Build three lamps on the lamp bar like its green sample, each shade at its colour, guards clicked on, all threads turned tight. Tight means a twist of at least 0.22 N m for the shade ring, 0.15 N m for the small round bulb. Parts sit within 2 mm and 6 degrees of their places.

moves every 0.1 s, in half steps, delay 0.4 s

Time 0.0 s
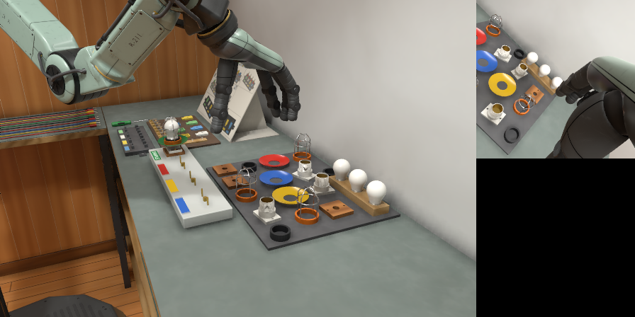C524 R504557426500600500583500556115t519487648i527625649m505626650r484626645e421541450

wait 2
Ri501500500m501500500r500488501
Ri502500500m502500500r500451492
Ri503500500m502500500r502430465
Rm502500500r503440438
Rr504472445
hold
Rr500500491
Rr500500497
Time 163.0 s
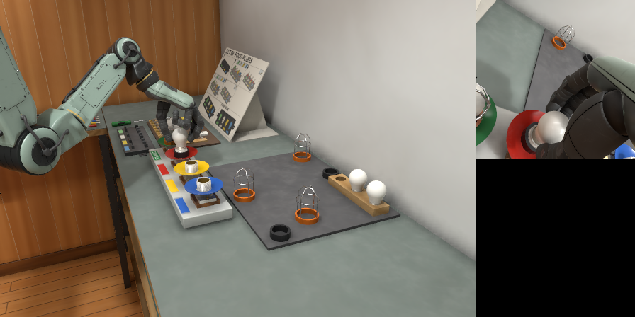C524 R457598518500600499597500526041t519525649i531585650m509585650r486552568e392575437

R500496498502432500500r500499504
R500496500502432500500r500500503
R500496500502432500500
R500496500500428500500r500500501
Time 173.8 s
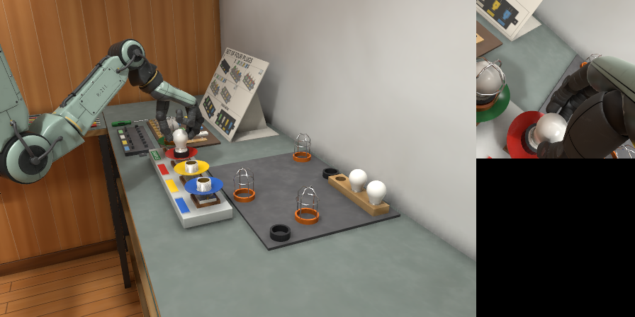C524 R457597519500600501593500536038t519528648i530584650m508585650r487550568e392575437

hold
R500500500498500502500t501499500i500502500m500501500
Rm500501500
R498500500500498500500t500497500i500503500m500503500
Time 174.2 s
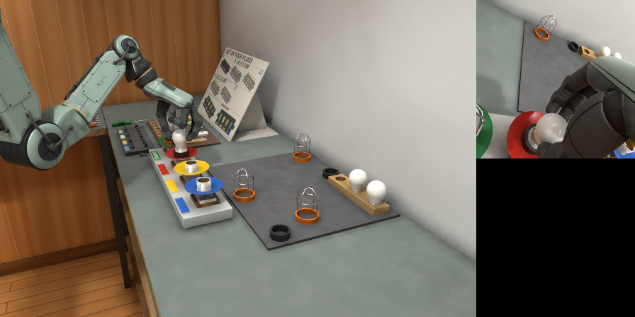C524 R457597519501600501598500481039t519527648i531584650m508585650r487551568e395573448

hold
Rt500498500r500499501
R500500500500484500500i500501500m500501500r500498505
R500498498500450500500r500498507
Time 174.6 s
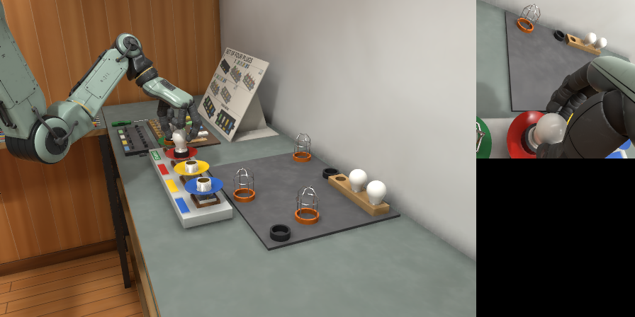C524 R457597519500600500597500477042t519525648i531586650m508587650r487551568e395573449

R500498498500426500500i500501500r500499507
R500498498502422500500r500500506
R500498498502426500500r500500504
R500498498502428500500
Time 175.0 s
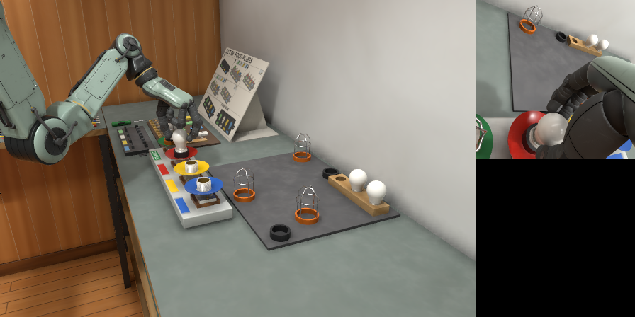C524 R457597519500600500599500487047t519523648i531589650m508589650r487549571e394574445

R500500500502430500500r500500501
R500500500502432500500
R500500498502432500500
R502500498502430500500t500499500
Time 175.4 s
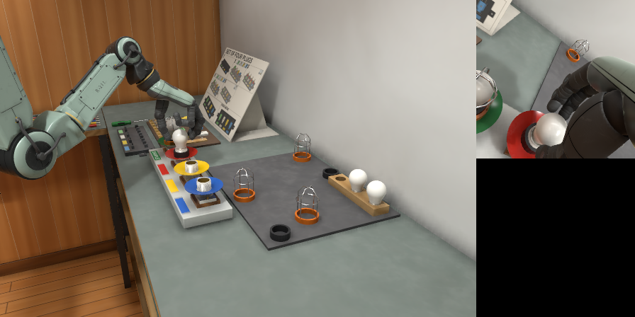C524 R457597519500600499590501543047t519523648i531589650m508589650r487548579e391576434

R502500498500430500500
R502500500500430500500
R502498500502428500500
R502498500500422502500
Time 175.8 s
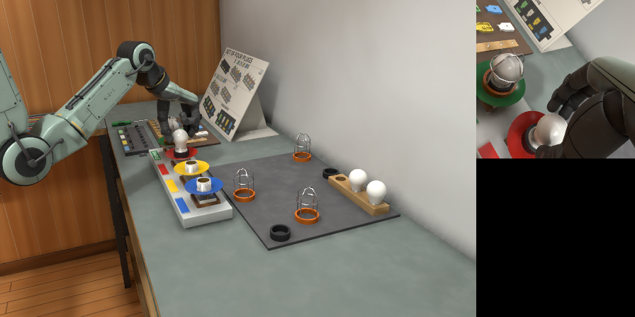C524 R456597519500600500556500583047t519523648i531590650m508589650r487548579e393576433

R502500498500420502500t500502500i500498500m500498500
R502500500500422502500t500504500i500496500m500495500
R502500500500430502500t500504500i500496500m500495500
R502498500498450502500t500504500i500496500m500495500
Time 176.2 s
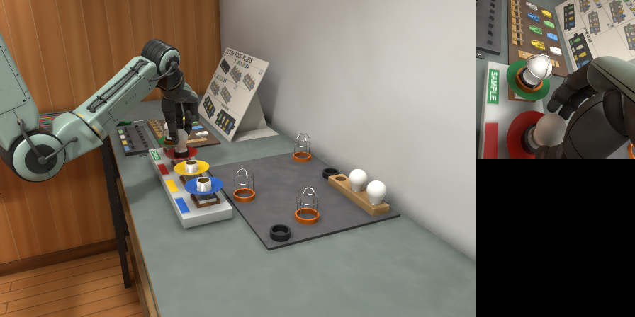C524 R457597519501600500497500600048t519522648i531590650m508589650r487548579e402574438

R500498500498474502500t500503500i500496500m500499499
R500500500500500500500t500501500i500499500m500499499
R500502498500526500500t500505500i500498500m500497499r500500499
R498502498500556500500t501509498i499497499m500495499r500500496
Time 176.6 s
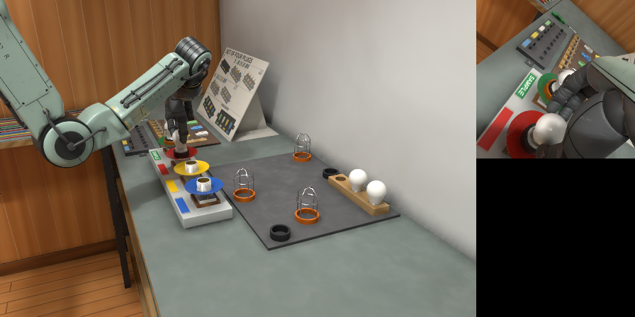C524 R457597519500600501452500588041t519526648i531586650m508585650r487548579e413570445

R498502500500578500500t501510498i499496499m500494499
R498502500500584500500t502511498i499494499m500493499r500500496
R498502500500582500500r500500497
R498502500500578500500r500500497
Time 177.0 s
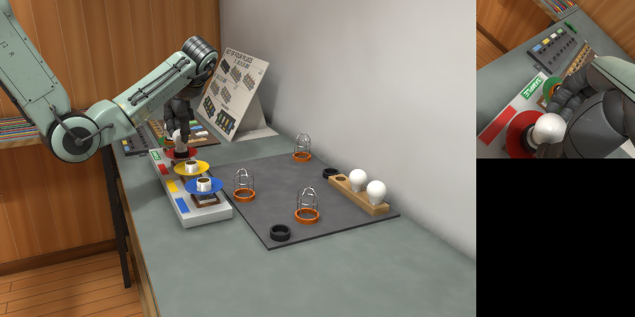C524 R457597519500600500459500591039t519527649i531585650m508585650r487549579e410571443

R498502500500574498500r500501497
R498502500500572498500
R496502500500570498500r500501497
R498502502500568500500
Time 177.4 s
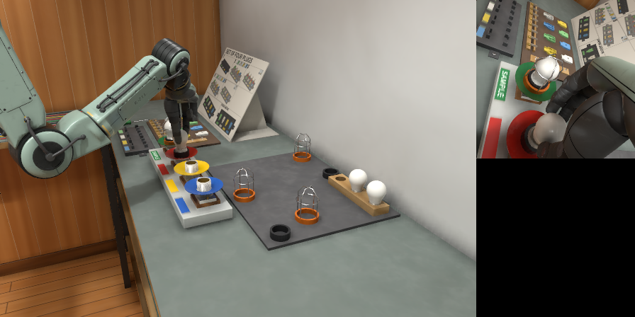C524 R457597519499600500519500598037t519527648i531584650m508584650r487549574e397575435

R498502502500568500500r500501497
R498502502500570500500
R498502502498572500500
R498502502498574500500r500501499
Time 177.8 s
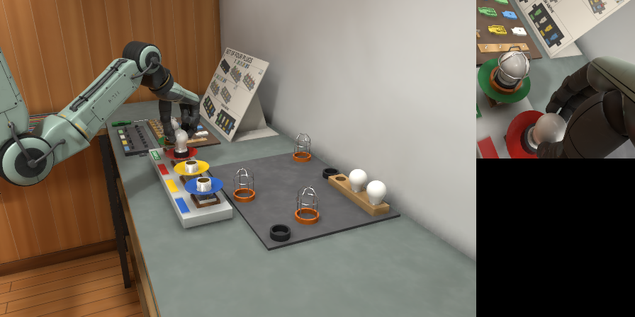C524 R457597519500600500567500574037t519527648i531584650m508584650r487550570e391576432

R498502504498576500500t501509498i500496499m500495498
R498502504498576500500t500503500i500498500m500498500
R500502502498570500500t500499500i500501500m500501500r500499501
R500500502498516500500
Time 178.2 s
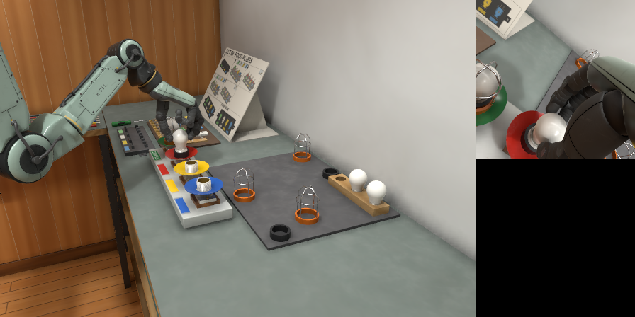C524 R457597519500600501596500529037t519527648i531584650m508584650r487551568e392575438

R498500502498454502500t501499500i500501500m500501500
R498498498500424502500i500501500m500501500
R498498496502422500500t500497500i500503500m500502500
R500498498502426500500t500497500i500504500m500504500
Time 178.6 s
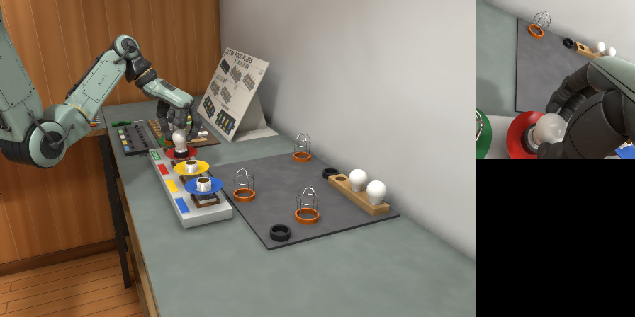C524 R457597519501600500598499480040t518526649i531585650m508585650r487551568e394573447

R500500500500428500500m500503500
R500500500500430500500m500502500r500500501
R500500500502432500500r500499506
R500500498502432500500r500499506
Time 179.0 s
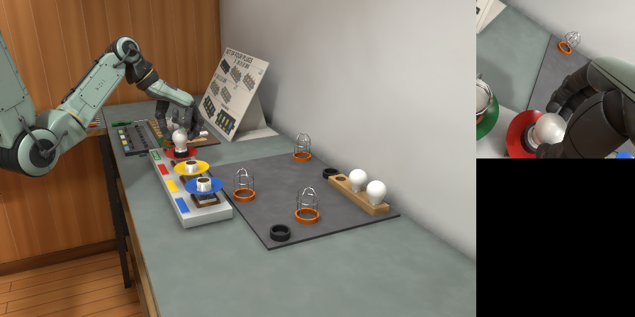C524 R457597519500600500592500539045t519524648i531588650m508588650r487550568e392575436

R500500498502430500500r500499507
R502500500502430500500r500499506
R502500500500430500500
R502500500500426502500
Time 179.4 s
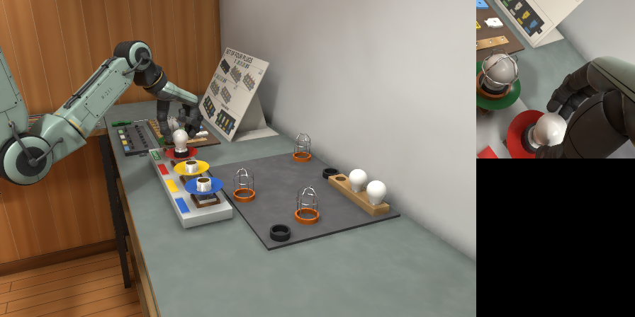C524 R456597519500600499565501576048t519523648i531589650m508590650r487550572e392576432

R502500500500422502500r500500501
R502498500500422502500t500503500i500497500m500496499
R502498500500424502500t500505500i500495500m500494499
R502498500500434502500i500495500
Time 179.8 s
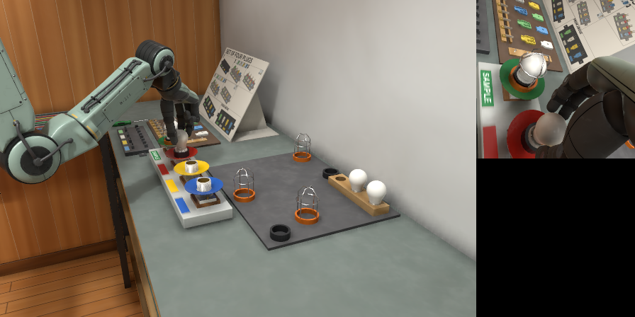C524 R457597519501600500509500600048t519522648i531589650m508590650r487548579e400574436

R500500500498454502500t500504500i500496500m500501500
R500500498498478502500t500501500i500499500m499500500
R500500498500504500500t501505499i499497499m500498499r500500499
R500502498500532500500t501509499i499495499m500495499r500500496
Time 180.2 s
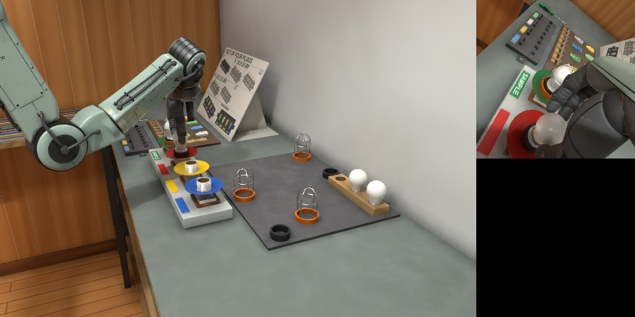C524 R457597519501600501455500589040t519526649i531586650m508585650r487548579e412570444

R498502500500562500500t501506499i499496499m500496499
R498502500500580500500t501507499i500496499r500500496
R498502500500582500500t501508498i500495499m500496499r500500497
R498502500500578500500t501509498r500500497
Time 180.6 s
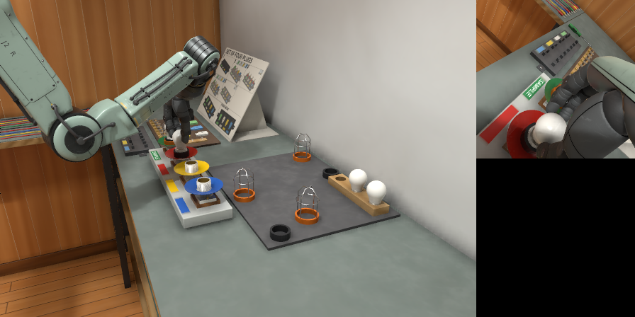C524 R457597519500600500456500590038t519528648i531585650m508585649r487548578e412570444

R498502502500574500500i499495499r500501497
R498502502500572498500t502510498i499494499m500494499r500501497
R498502502500570498500r500501497
R498502502500568498500
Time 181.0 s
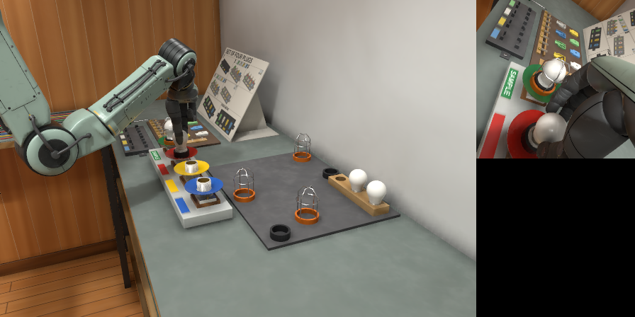C524 R457597519499600500514500599038t519528648i531584650m508585649r487548573e399575436

R498502502500566498500r500501497
R498502502500566500500
R498502502500568500500
R498502502500570500500t502511498r500501499
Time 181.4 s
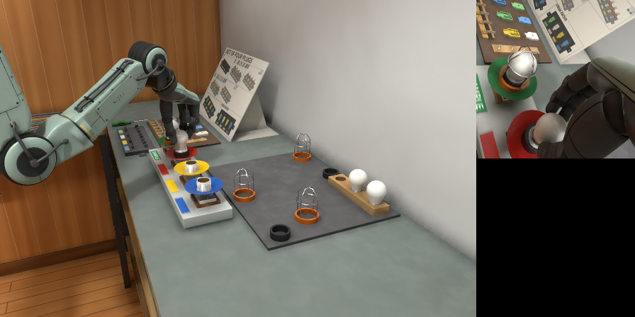C524 R457597519500600500557500582037t519528648i531584650m508584649r487550570e392576432

R498502502500574500500
R500502502498576500500t502509499i499495499m500496499
R500502504498576500500t501504500i500498500m500498500
R500502504498574500500t500499500i500501500m500501500r500499500
